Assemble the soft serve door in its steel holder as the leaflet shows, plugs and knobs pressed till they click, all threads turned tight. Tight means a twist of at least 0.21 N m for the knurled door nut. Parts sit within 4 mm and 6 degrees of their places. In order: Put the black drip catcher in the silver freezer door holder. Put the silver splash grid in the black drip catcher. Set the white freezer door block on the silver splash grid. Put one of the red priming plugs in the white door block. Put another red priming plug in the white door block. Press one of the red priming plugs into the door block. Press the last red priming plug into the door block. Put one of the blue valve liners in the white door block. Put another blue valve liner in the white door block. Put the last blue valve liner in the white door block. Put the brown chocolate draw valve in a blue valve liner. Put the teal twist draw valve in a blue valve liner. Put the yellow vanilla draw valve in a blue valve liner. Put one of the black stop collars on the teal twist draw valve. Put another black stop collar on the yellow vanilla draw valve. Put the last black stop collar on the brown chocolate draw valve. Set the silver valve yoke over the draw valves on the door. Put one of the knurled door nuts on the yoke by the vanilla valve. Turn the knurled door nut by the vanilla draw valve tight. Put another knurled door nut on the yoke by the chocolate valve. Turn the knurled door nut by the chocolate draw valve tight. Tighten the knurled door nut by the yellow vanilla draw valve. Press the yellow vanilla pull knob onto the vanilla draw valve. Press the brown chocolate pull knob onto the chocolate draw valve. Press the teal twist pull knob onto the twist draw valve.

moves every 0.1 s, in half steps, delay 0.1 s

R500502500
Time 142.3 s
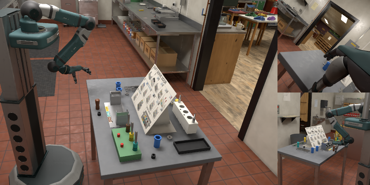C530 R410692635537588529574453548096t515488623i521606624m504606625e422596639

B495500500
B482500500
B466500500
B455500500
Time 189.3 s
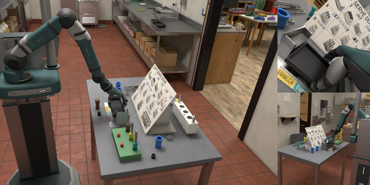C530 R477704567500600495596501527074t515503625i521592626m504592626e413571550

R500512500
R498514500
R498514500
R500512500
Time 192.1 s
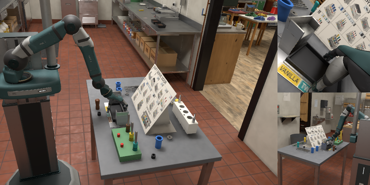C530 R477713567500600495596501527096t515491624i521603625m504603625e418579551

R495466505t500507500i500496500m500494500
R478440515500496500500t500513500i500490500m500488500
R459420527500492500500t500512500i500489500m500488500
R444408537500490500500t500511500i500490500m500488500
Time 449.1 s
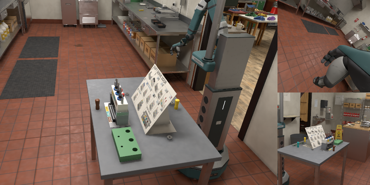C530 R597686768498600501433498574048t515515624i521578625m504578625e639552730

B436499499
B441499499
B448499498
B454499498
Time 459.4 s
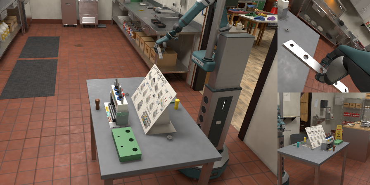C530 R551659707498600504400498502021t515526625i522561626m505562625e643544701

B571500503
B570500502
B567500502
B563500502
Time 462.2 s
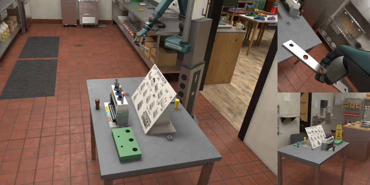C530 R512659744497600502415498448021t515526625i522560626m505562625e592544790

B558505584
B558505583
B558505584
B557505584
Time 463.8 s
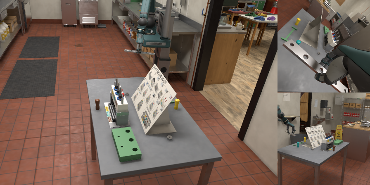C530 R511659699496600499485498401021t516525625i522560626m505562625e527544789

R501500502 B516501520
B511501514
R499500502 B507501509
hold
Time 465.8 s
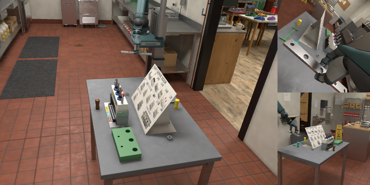C530 R503659693496600499492498400021t516525625i522560626m505562626e513544784

B547499495
B552499497
B558499498
B562499499
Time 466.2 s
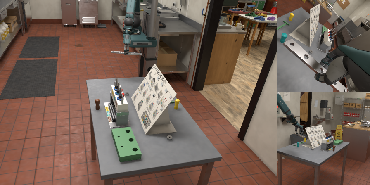C530 R483659688496600499492498400021t516525625i522560626m505562626e494544779

B566498500
B569498501
B571499504
B573499506
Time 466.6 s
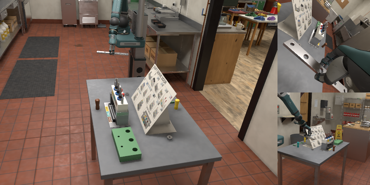C530 R456659681496600499492498400021t516525625i522560626m505562626e467544773

B574499505
B575499505
B574499506
B573500506
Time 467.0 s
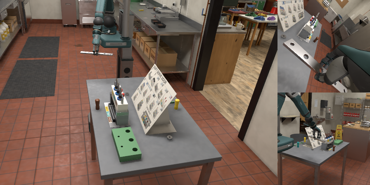C530 R426659674496600499493498400021t516525625i522560626m505562626e437544765

B571500507
B570500505
B567500504
B563500504
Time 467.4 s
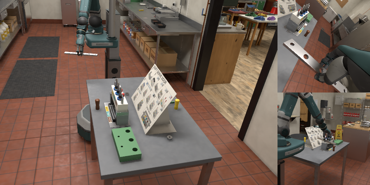C530 R399659666496600499495498400021t516525625i522560626m505562626e408544758

Rt502521494 B559500504
B554500503
B549500503
B543500503
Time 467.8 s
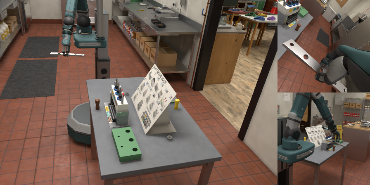C530 R376659659496600499496498400021t516525625i522560626m505562626e384544751

B537500503
B531500502
B524499501
B517499501
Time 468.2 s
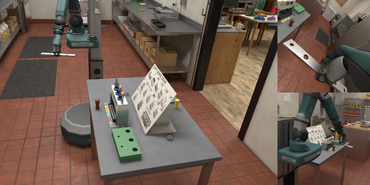C530 R362659655496600499496498400021t515525625i522560626m505562626e368544746

B510499501
B505499502
B503499504
B507500509
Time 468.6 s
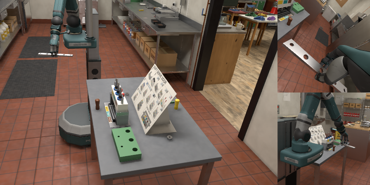C530 R359659654496600499497498400021t515525625i522560626m505562626e363544745

B512500517
B517500525
B521500533
R502500500 B526501541
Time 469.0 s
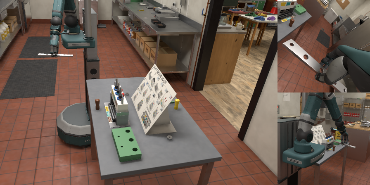C530 R360659651496600498502498400021t515525625i522560626m505562626e360544743

B530501548
R500502500 B534501554
B538502559
B541502566
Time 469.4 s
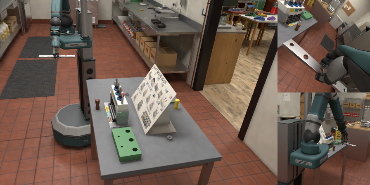C530 R365659646497600498516498401021t515525625i522560626m505562626e353544737

B544503570
B547504575
B550504577
B553504579
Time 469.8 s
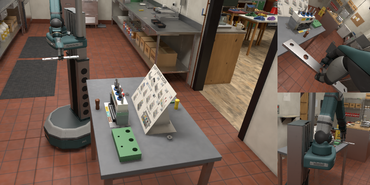C530 R374659639497600497536498407021t515525625i522560626m505562626e344544725

B555505582
R502500501 B556505585
B557505584
B558505585
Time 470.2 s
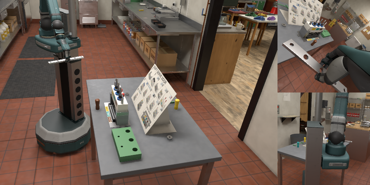C530 R386658633498600497557498418021t515525625i522560626m505562626e336544710

B558505586
B558505586
B557505584
B557505583
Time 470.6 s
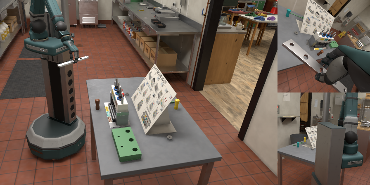C530 R400658629499600496576498435021t515525625i522560626m505562626e331544691

R500502500 B555505581
B554505579
B552505576
B550504571
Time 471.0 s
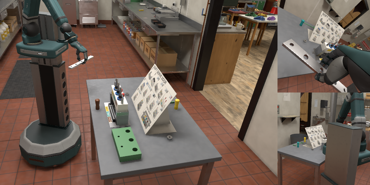C530 R413659629500600496590498456021t515525625i522560626m505562626e332544672

B546504567
B544504564
B541503559
B537503552
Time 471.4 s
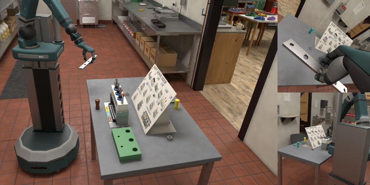C530 R424659632501600496597498475021t515525625i522560626m505562626e336544657

R499500498 B533503548
B529502541
B525502533
B520502527
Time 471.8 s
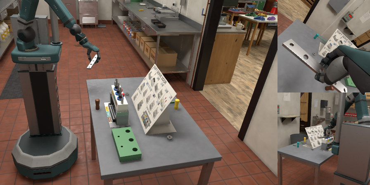C530 R431659635501600496599498489021t515525625i522560626m505562626e340544647

B516502521
B511501514
R500502498 B506501508
hold
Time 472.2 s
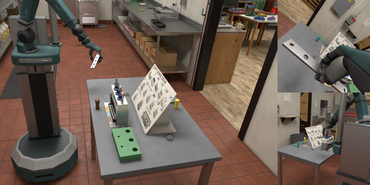C530 R434659636501600496600498495021t515525625i522560626m505562626e343544642

R498500500
hold
Rt504521494m500495498
hold
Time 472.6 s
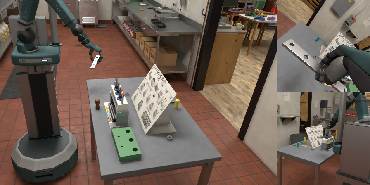C530 R434659636501600496600498495021t515525625i522560626m505562626e343544641

hold
hold
hold
hold
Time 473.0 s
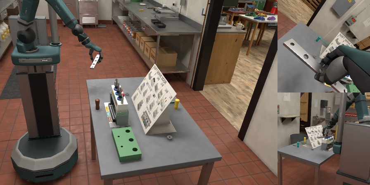C530 R434659636501600496600498495021t516525625i522560626m505562626e344544641

B501500500
B506500500
B514500499
B524500496
B533499493
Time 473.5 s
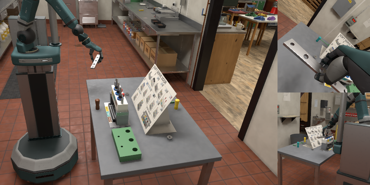C530 R435658635502600496600498497021t516525625i522560626m505562626e344544639

B542499491
B549499492
B555499493
B560498494
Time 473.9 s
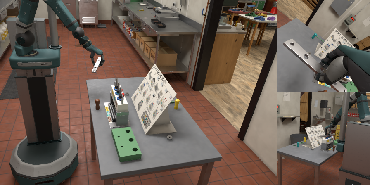C530 R440659619502600496600498496021t516525625i522560626m505562626e349544623

B566498495
B569498497
B571498498
B571498499
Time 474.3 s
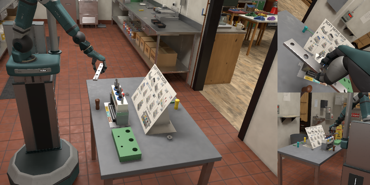C530 R447659591501600496600498495021t516525625i522560626m505562626e356544596

B571499501
B569499502
Rt502521494 B566499501
B562499501
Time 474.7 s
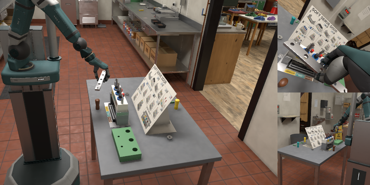C530 R455659562501600496600498495021t516525625i522560626m504562626e364544567

B557499502
B550499502
B543499502
B534499502
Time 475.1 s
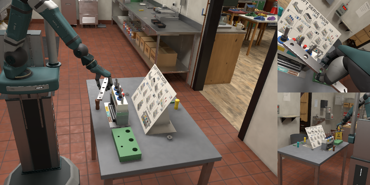C530 R461659537501600496600498495021t516525625i522560626m504562626e370544544

B525499502
B516499502
B508499503
B502499509
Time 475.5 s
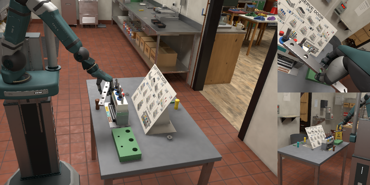C530 R464659527501600496600498495021t516525625i522560626m504562626e373544532

B500499523
R498500502 B499499540
B500499555
R500500502 B500499562
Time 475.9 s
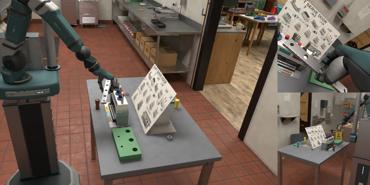C530 R465659535502600496600498502021t516525625i522560626m504562626e374544534

B500499563
R500502500 B500499557
B500499544
B500499527
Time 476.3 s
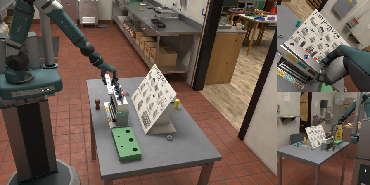C530 R466659557502600497598498520021t516525625i522560626m504562626e376544540

R498500498
R498500496
hold
hold
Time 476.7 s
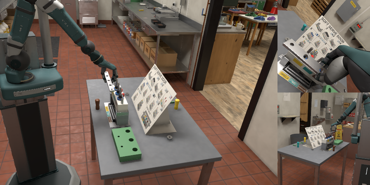C530 R465659563502600497597498525021t516525625i522560626m504562626e377544542

hold
R516498505 B500500500
R535494511
R557494516
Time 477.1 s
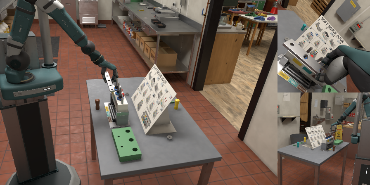C530 R466658563503600497597498524021t516525625i522560626m504562626e377544542

R569496521502502500500
R555504516
R531510510
R512506505500500500500
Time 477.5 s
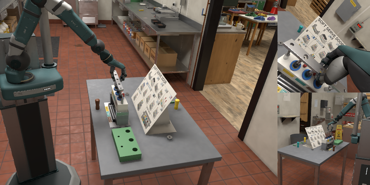C530 R478658567501600498597499524021t516525625i522560626m504562626e386547544

hold
hold
hold
R498504500
R500508500
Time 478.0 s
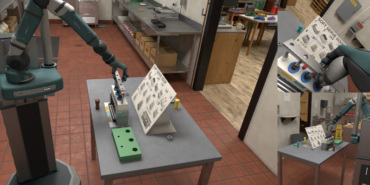C530 R480659568501600498597499524021t516525625i522560626m504562626e388548544

R500512500
R500512500
R498512500
R498512500
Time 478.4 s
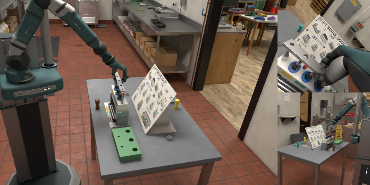C530 R480660568501600498597499524021t516525625i522560626m504562626e389549545

R500512500
R500512500
R500512500
R498512500
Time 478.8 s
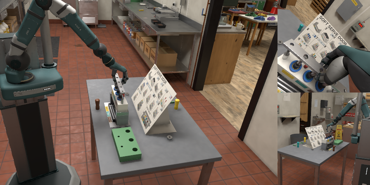C530 R480663568501600498597499524021t516525625i522560626m504562626e390550545

R500512500
R500512500
R500512500
R498512500
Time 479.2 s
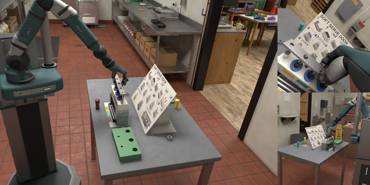C530 R480665568501600498597499524021t516525625i522560626m504562626e392551545

R498512500
R500512500
R500514500
R500514500
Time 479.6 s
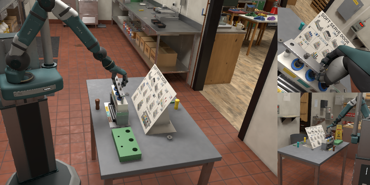C530 R480668568501600498597499524021t516525625i522560626m504562626e393551546

R500512500
R498510500
R498512500
R500512500
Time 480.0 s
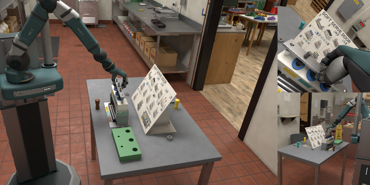C530 R480670568501600498597499524021t516525625i522560626m504562626e395552546

R500512500
R500512500
R498512500
R500512500
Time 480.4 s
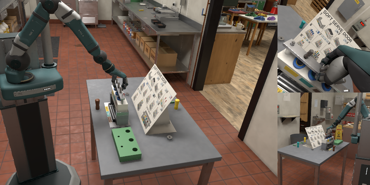C530 R480673568501600498597499524021t516525625i522560626m504562626e397553546

R500510498
hold
hold
R500502500
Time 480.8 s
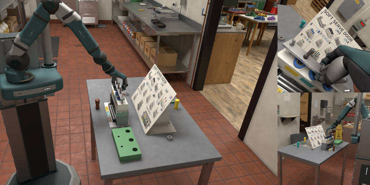C530 R480674568502600498597499524021t516525625i522560625m505561625e397554546

hold
hold
hold
R500500500
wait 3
Rt502520495i498485494
R500504500t501510498i499493497m500498499
R498508500t500499500i501500500m500501500
R498508500t500498500i501502500m500503500
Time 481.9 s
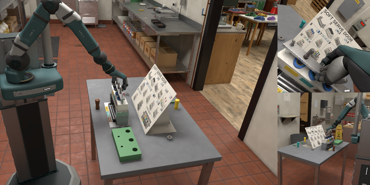C530 R480674568502600498597499524022t516524625i522560625m504562625e397554546

Rt500496500i500504500m500504500
Rt500490500i500515500m500513500
Ri499515500
Rt500498500i499509500m500508500
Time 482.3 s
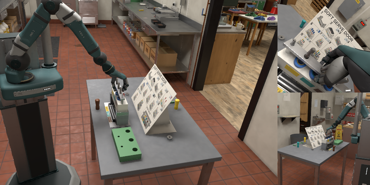C530 R480674568501600498597499524039t515517625i522571626m504571625e398554546

hold
hold
Ri500499500
R500490500t500501500
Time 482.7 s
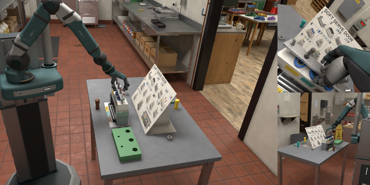C530 R480674568501600498597499524044t516517625i521576626m504576625e398554546

R500470500
R500438502
R501404508i500501500
R511408537500494500500t499497500i500503500m500503500
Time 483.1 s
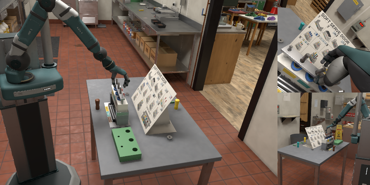C530 R480665568502600498597499524043t516518625i521575626m504576625e393551546

R525444576500486500500
R535496603500482500500
R538540613502482500500
R530568612502484500500
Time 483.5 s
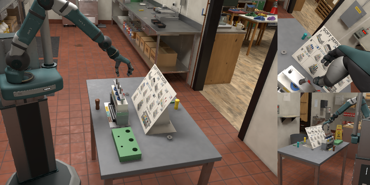C530 R485656584502600498594499534048t515515625i521578626m504578626e390550549

R522582610502486500500
R516590605502486500500
R513598599502486500500
R509602595502488500500
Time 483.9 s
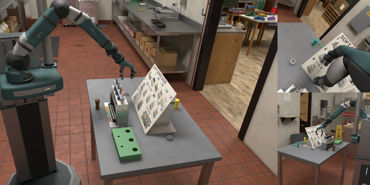C530 R490673606500600499590500544048t515515625i521578626m504579626e403562560

R505602593502488498500
R504596583502488498500
R503588570502490498500
R501570548
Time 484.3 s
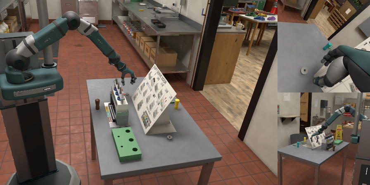C530 R492693624500600500586500551048t515515625i521578626m504579626e413578572

R500550526
R499530512
hold
R498504500500500500500
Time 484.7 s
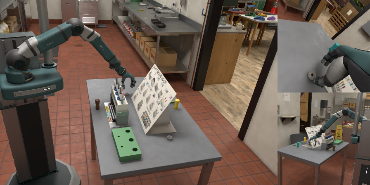C530 R492702630500600501585499553048t515515625i521578626m504579626e416588577

hold
R500502500
R500514500
R498530498t500502500i500498500m500498500
R498546498t500505499
